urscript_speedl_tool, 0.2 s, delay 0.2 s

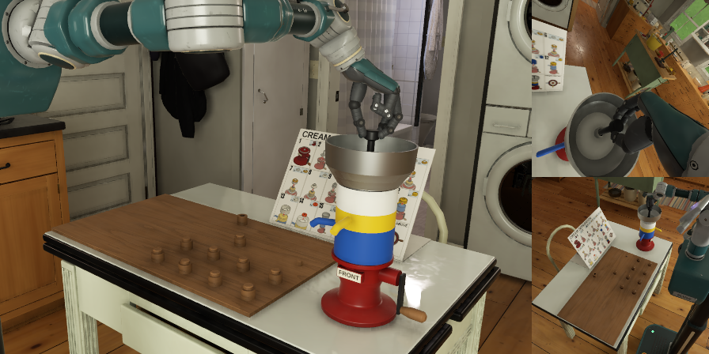R 204 184 985, 0 100 -3, 99 1 11, 18, tips 15 29 124, 25 63 126, 6 62 125, -10 43 56, -22 41 51. Camera 1329, 0 27 96, 100 -2 0

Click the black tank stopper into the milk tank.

speedl(in_tool([0.001, 0.000, -0.002, 0.00, 0.00, 0.00]), a=5)
rq_move(238)
set_thumb([-0.018, -0.154, 0.056])
set_index([0.013, 0.090, 0.030])
set_middle([0.004, 0.073, 0.031])
set_ring([0.000, 0.000, 0.000])
set_little([-0.002, 0.005, 0.000])
